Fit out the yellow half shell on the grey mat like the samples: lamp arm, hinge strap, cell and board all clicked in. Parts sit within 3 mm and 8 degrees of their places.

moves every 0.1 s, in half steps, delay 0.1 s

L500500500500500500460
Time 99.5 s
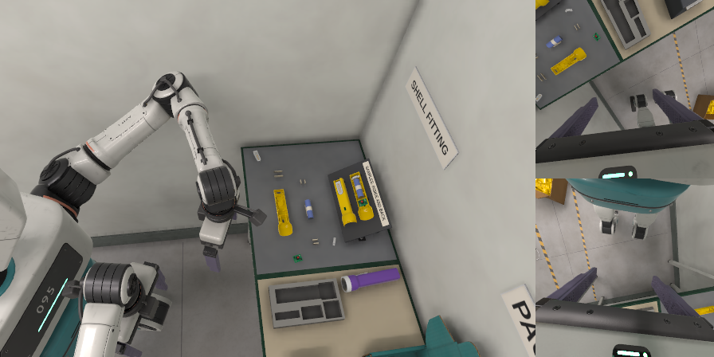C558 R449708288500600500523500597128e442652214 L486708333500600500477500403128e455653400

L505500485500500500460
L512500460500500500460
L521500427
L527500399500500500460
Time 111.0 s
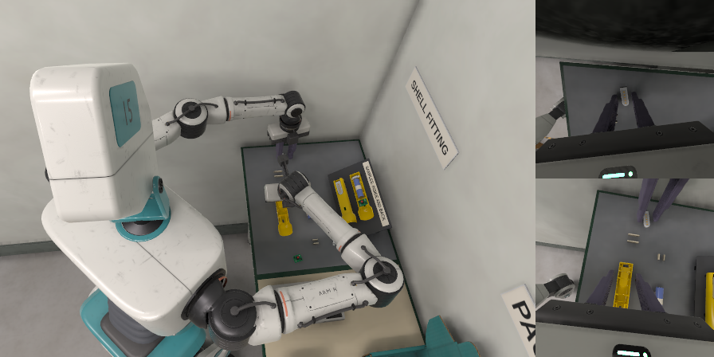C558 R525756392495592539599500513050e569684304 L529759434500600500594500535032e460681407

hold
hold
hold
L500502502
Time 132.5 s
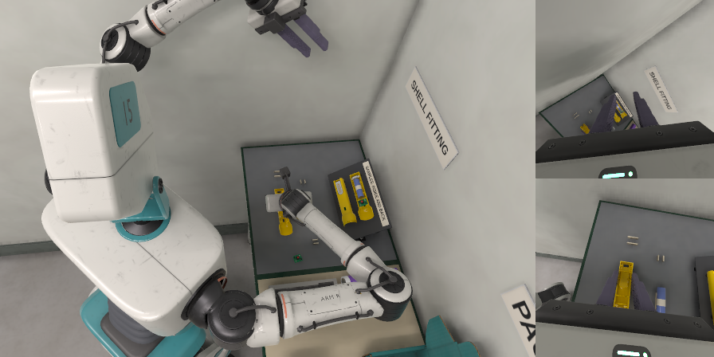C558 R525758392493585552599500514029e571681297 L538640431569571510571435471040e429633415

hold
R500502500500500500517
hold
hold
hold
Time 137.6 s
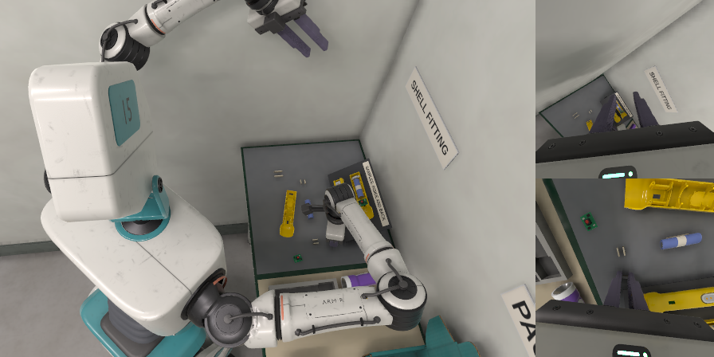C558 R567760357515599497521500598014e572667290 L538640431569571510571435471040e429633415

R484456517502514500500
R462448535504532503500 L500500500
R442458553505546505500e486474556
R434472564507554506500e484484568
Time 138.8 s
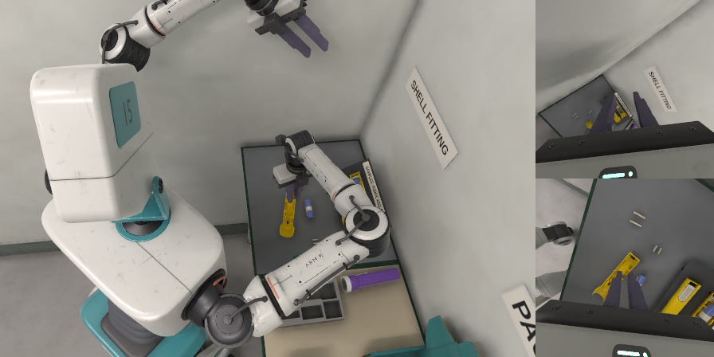C558 R534748387504600496591497541014e559663324 L538640430570571510570435470040e429634415

R466512534502530502500
R482510517502516502500
hold
hold
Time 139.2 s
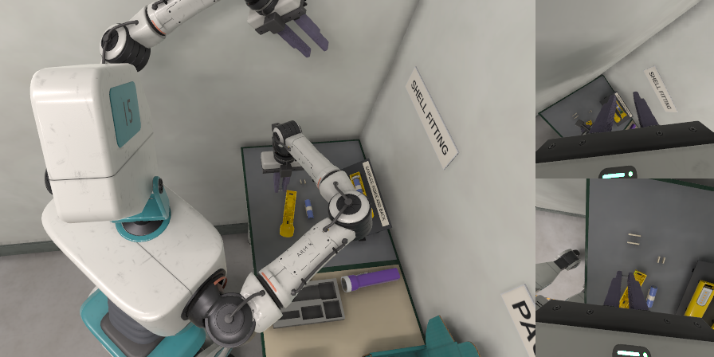C558 R524750397501600497599500513014e553665332 L538640431570571510570435470040e429634415

hold
R513494499500508500500
R523488497500518500500
R534488495500526500500
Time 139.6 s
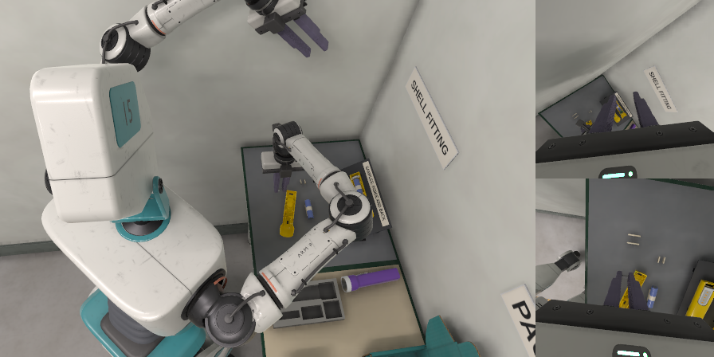C558 R525750397500600497599500511014e554665332 L538640431570571510570435470040e429634415

R540492494500530500500
R536504493500528500500
R526514495500520498500
R513514499
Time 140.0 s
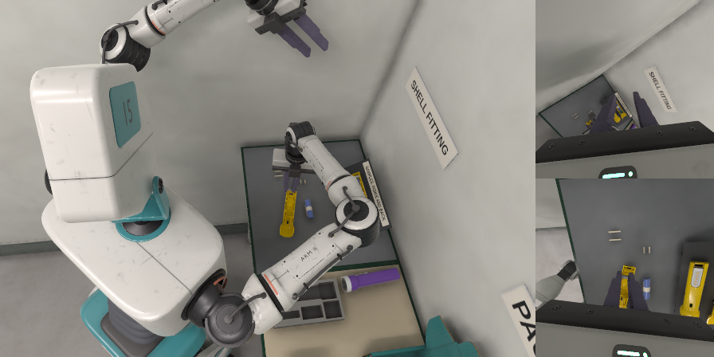C558 R533748396499600497600500490014e556664328 L538640431570571510570435470040e429634415

hold
R500500500500500500500
hold
R500500500
R500506500
R500512500
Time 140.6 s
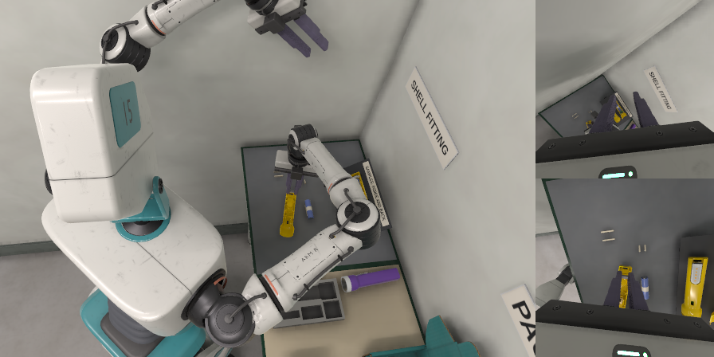C558 R534750395500600497599499486014e557665328 L538640431570571510570435470040e429634415

R500520500500498502500
R500524500
R498522500e496504507
R500516500
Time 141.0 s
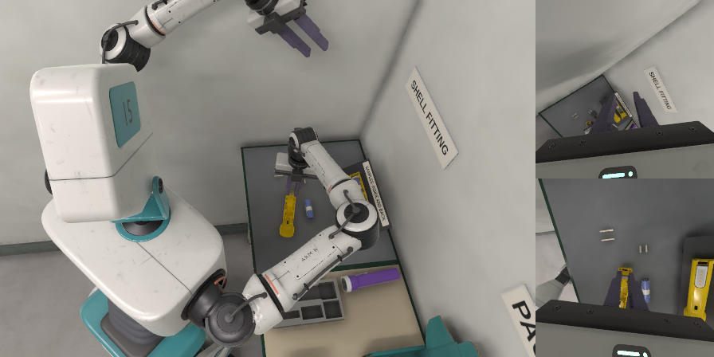C558 R534754395499600497599500487014e557667328 L538640431570571510570435470040e429634415

hold
R500506500
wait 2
R500500500
R500496500
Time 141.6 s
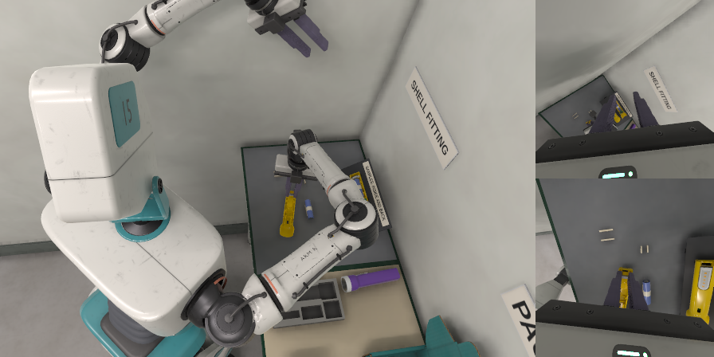C558 R534755395499600497599500487014e556667329 L538640430570571510570435470040e429633415

R500494502
R499496504
R500502502
R500504500
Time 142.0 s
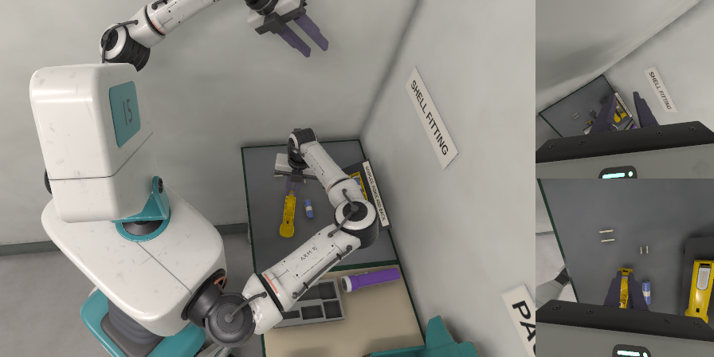C558 R534755396499600497599500487014e556667329 L538640431570571510570435470040e429633415

R502506500
R502508500
hold
hold
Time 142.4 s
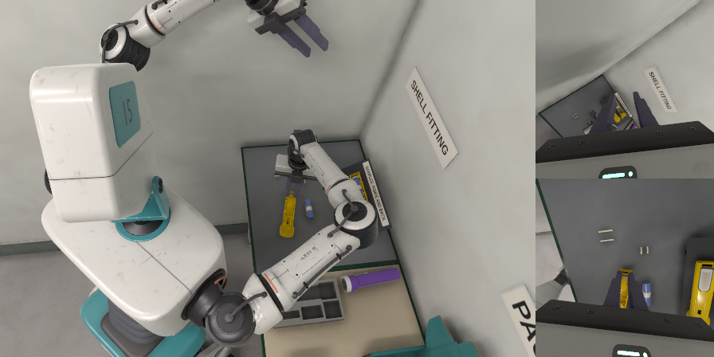C558 R534756396499600497599500487014e556667329 L538640431570571510570435470040e429633415

hold
R500500500500500500510
R500500500500500500508
hold
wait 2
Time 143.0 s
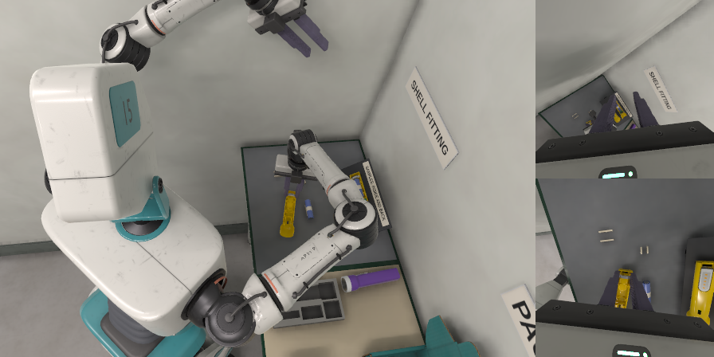C558 R534756396499600497599500487024e556667329 L538640431570571510570435470040e429633415

hold
R500496500
R500490500
R500488500
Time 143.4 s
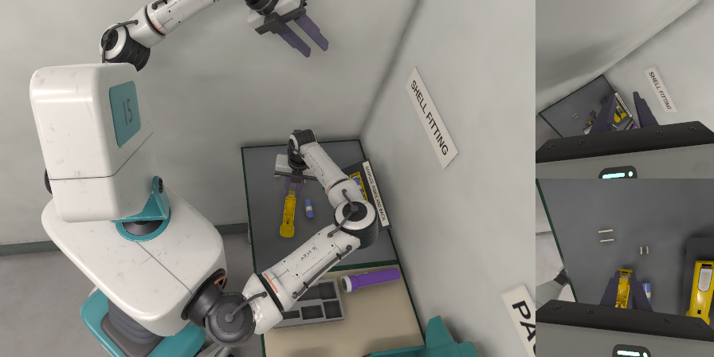C558 R534755396499600497599500487022e556667329 L538640431570571510570435470040e429633415

R500492500
hold
hold
R500500500500500500478
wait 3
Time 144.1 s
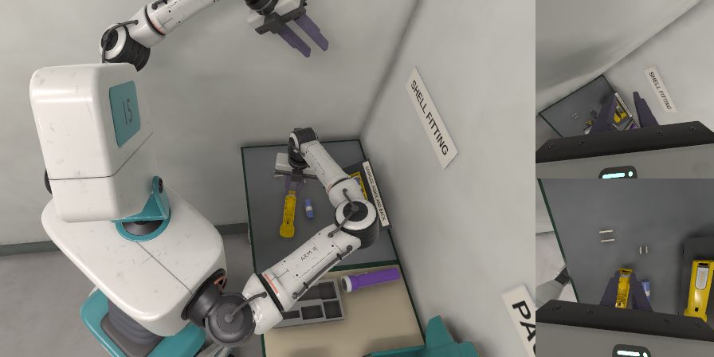C558 R534754396499600497599500487022e556666329 L538640431570571510570435470040e429633415

hold
hold
R500502500
R500508500
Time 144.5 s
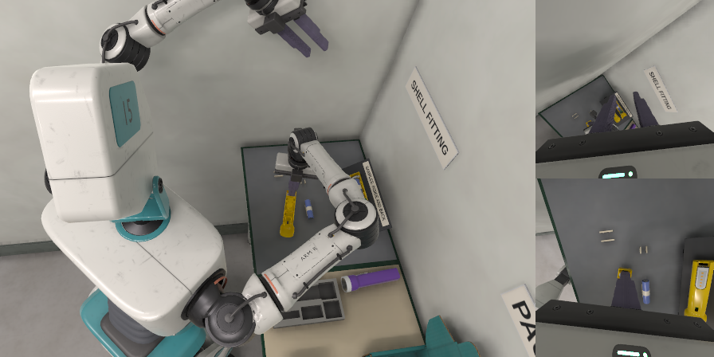C558 R534754396499600497599500487000e556666329 L538640431570571510570435470040e429633415

R500514500
R500514500
R500510500
R500512500
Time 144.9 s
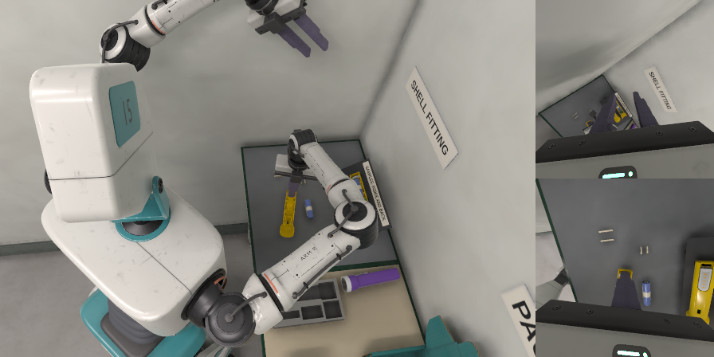C558 R534756396499600497599500487000e556667329 L538640430570571510570435470040e429633415

R500514500
hold
R500516500
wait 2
R500504500
R500492498
R507476493500496500500
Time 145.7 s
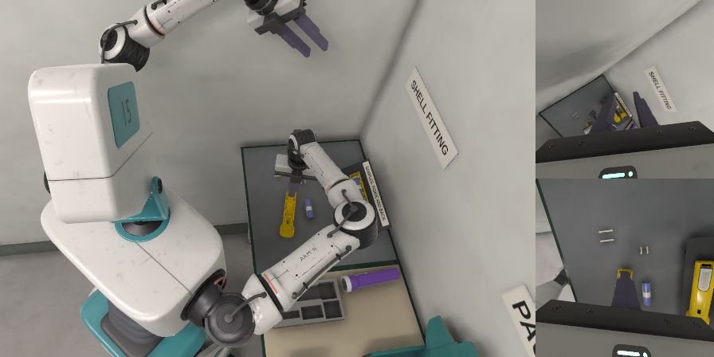C558 R534756396500600497599500487000e556667329 L538640430570571510570435470040e429634415

R519462486502490500534
R539470467502478500500
R561488451502468500500
R559500451502468500500
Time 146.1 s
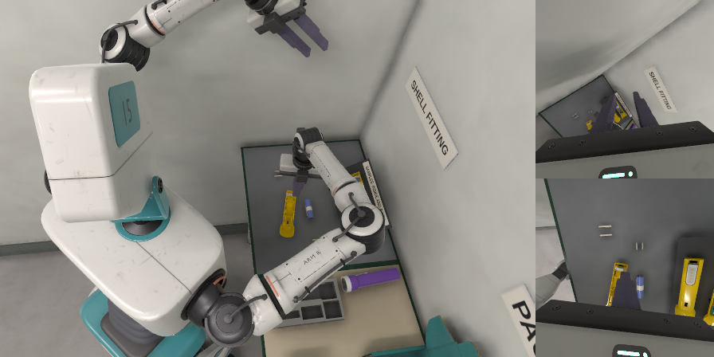C558 R539750392500600498600500496000e560664323 L538640431570571510570435470040e429633415

R545502462502476498500
R524502481502488498500
R507502493500496500500
hold
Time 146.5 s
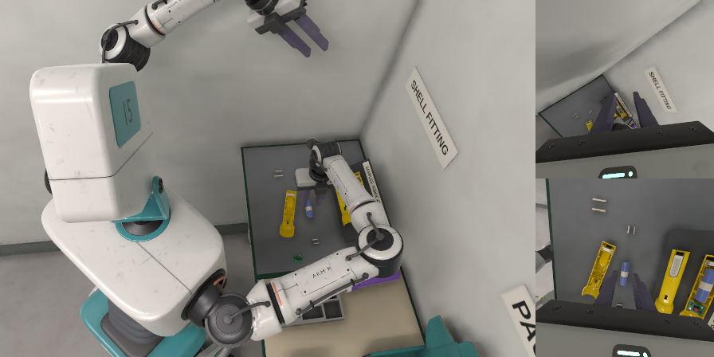C558 R548750384500600500599500513034e565665313 L538640430570571510570435470040e429633415

hold
hold
hold
R500508500
R500518498500502500500
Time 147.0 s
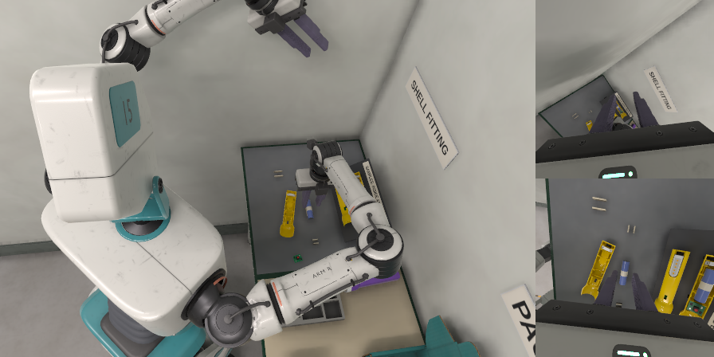C558 R549750384500600500599500514034e565665313 L538640431570571510570435470040e429633415

R499528496
R499534496500502500500
R498530498
R500524500
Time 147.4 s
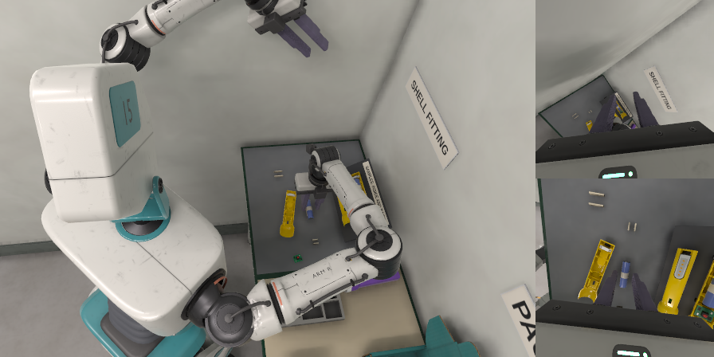C558 R549756383500600500599500513034e565667313 L538640431570571510570435470040e429633415

R500512500
hold
hold
R500500500
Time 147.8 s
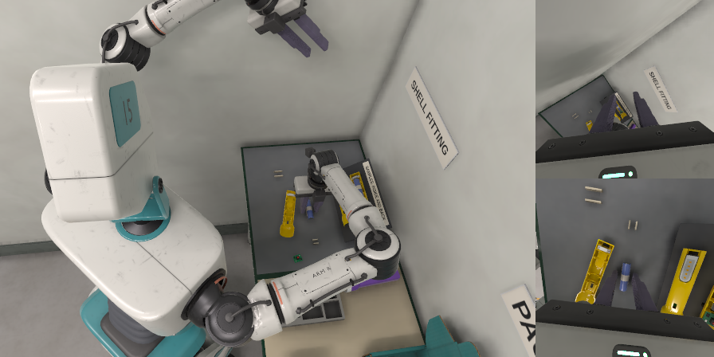C558 R548759383500600500599500513034e565669314 L538640431570571510570435470040e429633415

R500500500500500500466
hold
hold
hold
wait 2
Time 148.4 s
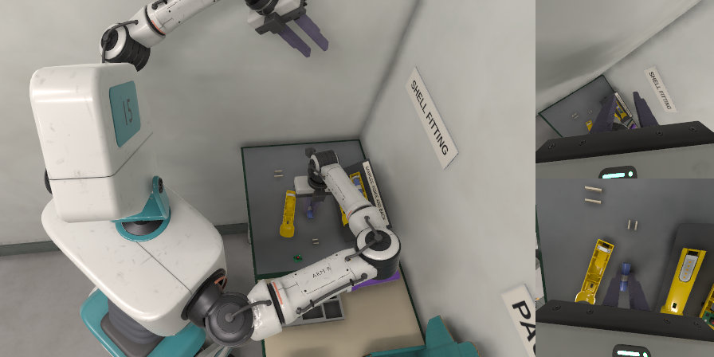C558 R549759383500600500599500513017e565669314 L538640431570571510570435470040e429633415

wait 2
R496476501500502500500
R485454501500508500500e496470499
R456448503498520500500
R429460506496532501500
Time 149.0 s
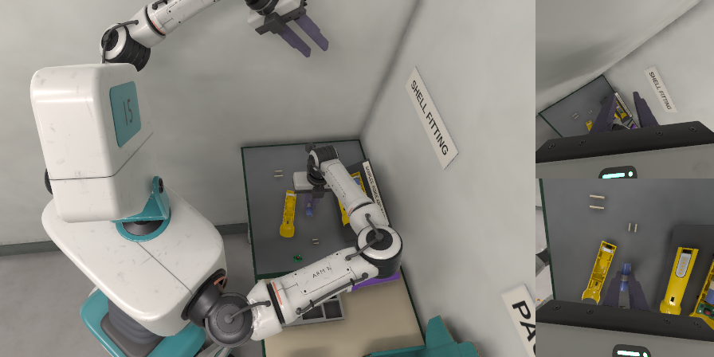C558 R546752383500600500600500508017e565666313 L538640431570571510570435470040e429634415

R431484506496532501500
R448508504496524501500
R473512503498512500500
R492506500500504500500
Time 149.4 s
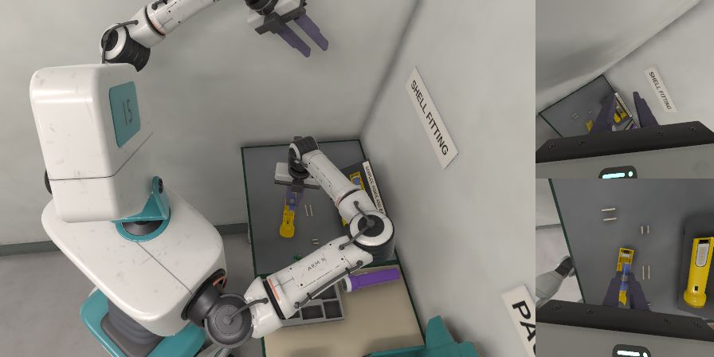C558 R534750384500600497599500489017e562663319 L538640431570571510570435470040e429634415

R500500500
hold
hold
R500506500
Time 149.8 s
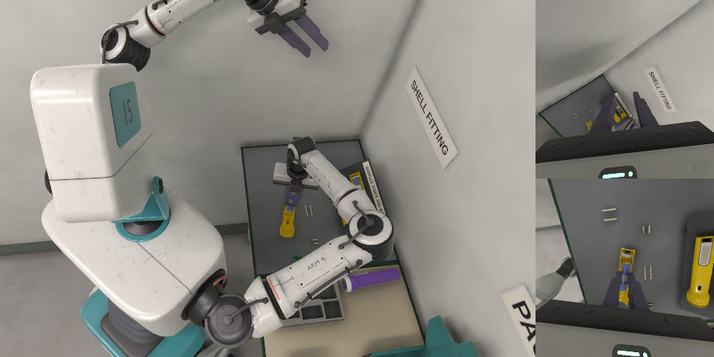C558 R533750384500600497599500487017e561663320 L538640430570571510570435470040e429634415

R500512500
R500518502500498500500
R500520502
R500518500
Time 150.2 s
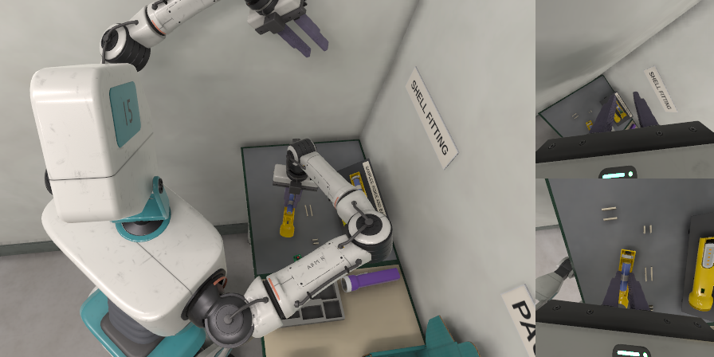C558 R533753385500600497599500488017e561664320 L538640431570571510570435470040e429634415

R500514500
R500508500
hold
hold
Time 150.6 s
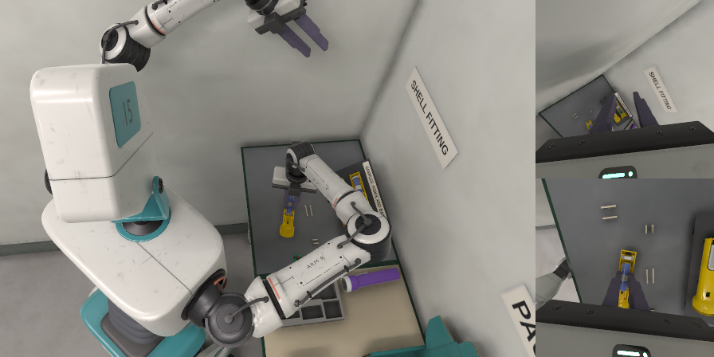C558 R533756385500600497599500488017e561666321 L538640431570571510570435470040e429634415

R502500500500500500510
R502500500500500500508
hold
hold
hold
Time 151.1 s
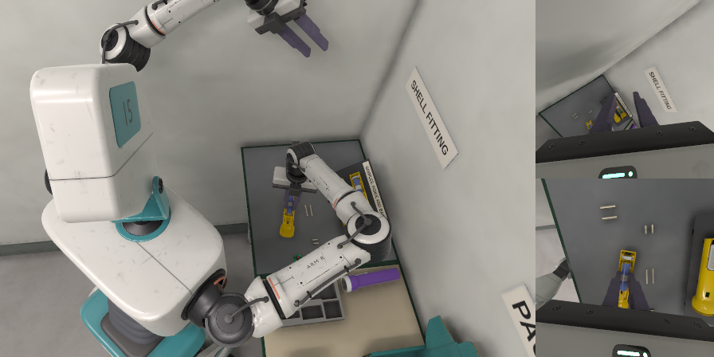C558 R533756385500600497599500488026e561666321 L538640431570571510570435470040e429634415

hold
R500494500
R500480500
R500478500
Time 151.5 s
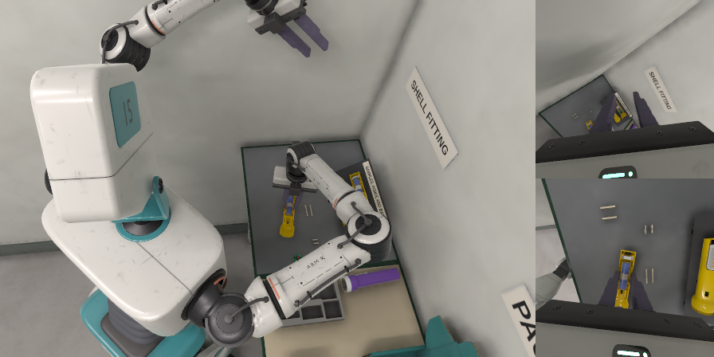C558 R533755385500600497599500488025e561665321 L538640431570571510570435470040e429634415

R498488500
hold
hold
R500500500500500500475
hold
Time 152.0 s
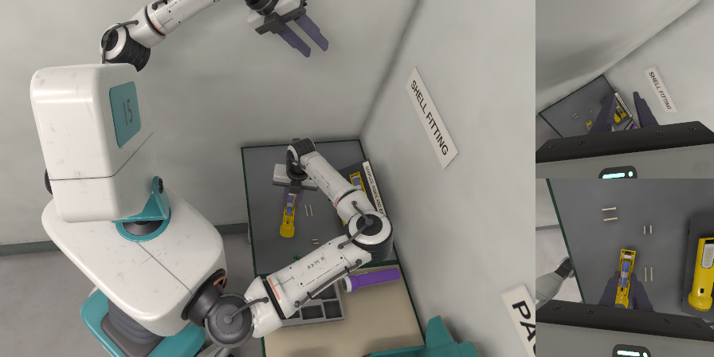C558 R533752385500600497599500488025e561664320 L538640431570571510570435470040e429634415

hold
hold
R500502500
R500508500
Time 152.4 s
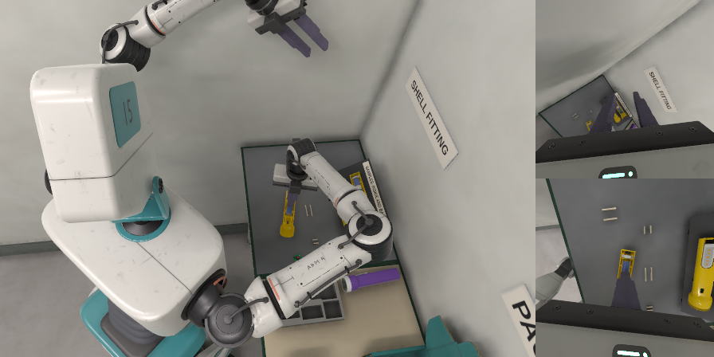C558 R533752385500600497599500488000e561664320 L538640431570571510570435470040e429634415

R500514500
R500514500
R500512500
R500516500
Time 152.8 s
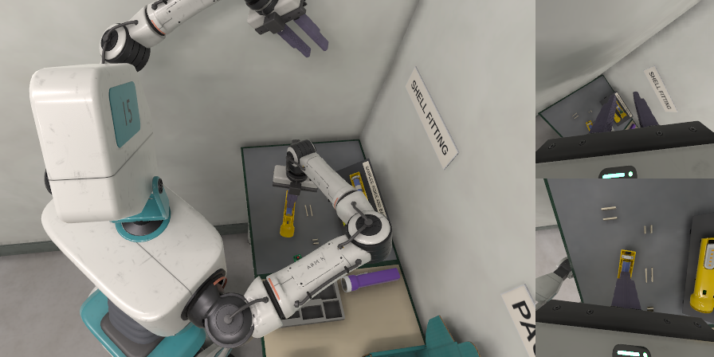C558 R533754385500600497599500488000e561665321 L538640430570571510570435470040e429634415

R500518500
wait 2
R500506498
R499494496500502500500
R501478484500510500500
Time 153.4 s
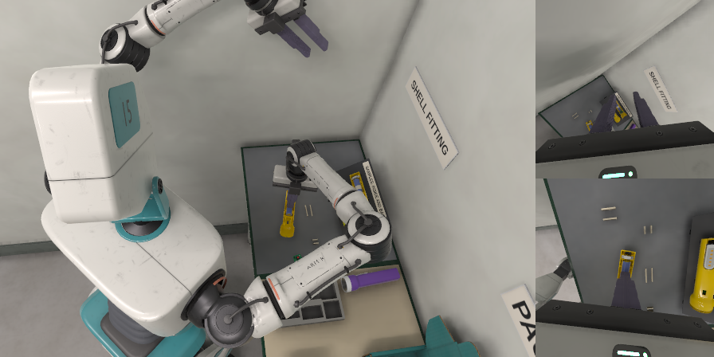C558 R533754385500600497599500487000e561665321 L538640431570571510570435470040e429634415

R504466470500522500534
R506470450502538500500e518472451
R508480430502552498500e521472437
R510490420500558498500e523482427
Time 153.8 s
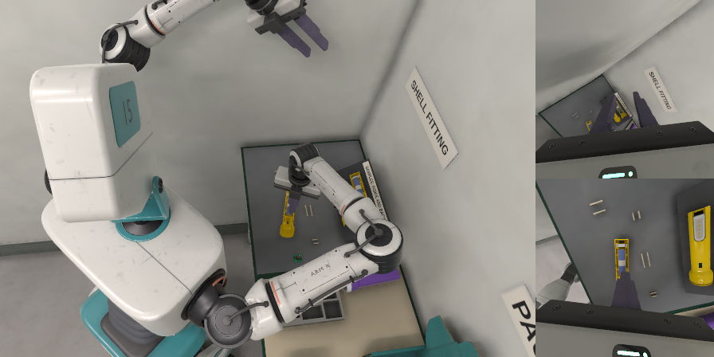C558 R534748376500600498594500466008e564661314 L538640431570571510570435470040e429633415

R508496420500560500500e519488428
R509498418500562500500
R509500418500562500500
R508504420500560500500
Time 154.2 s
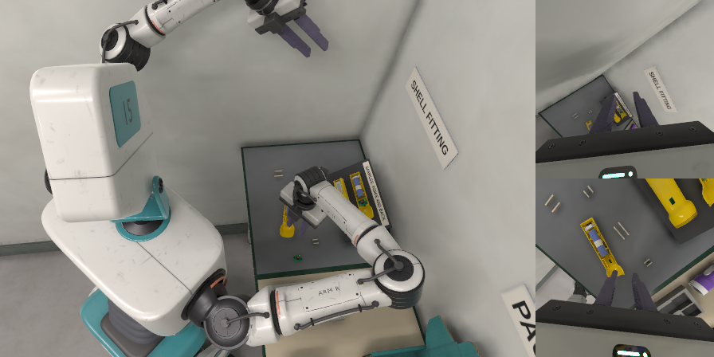C558 R536747358500600500569500428034e569658297 L538640431570571510570435470040e429633415

R509510426500556500500
R506520442498544500500
R504526460498530500500
R502520480498516500500
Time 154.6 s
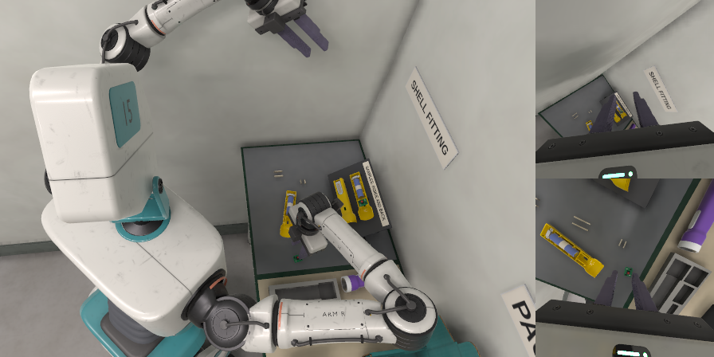C558 R538750344500600500538500408034e571660281 L538640430570571510570435470040e429634415

hold
hold
hold
R500508500
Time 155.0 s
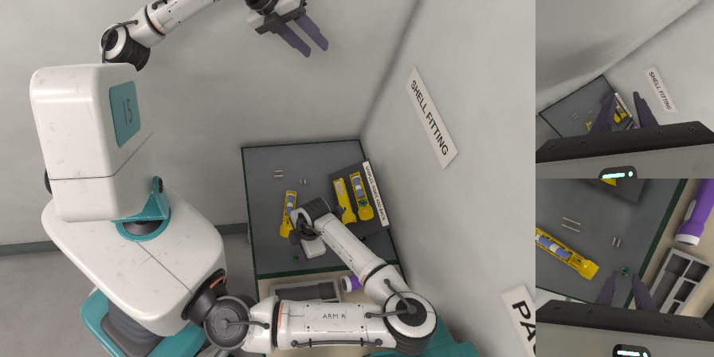C558 R538752343500600500534500406034e571661279 L538640431570571510570435470040e429633415

R500516500
R500524500
R500530500
R500528500e503504507
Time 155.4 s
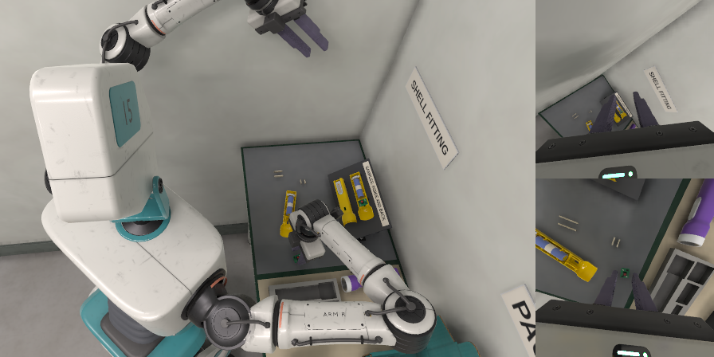C558 R538756343500600499534500406034e571663280 L538640431570571510570435470040e429633415

R500520500
R500510500
hold
hold
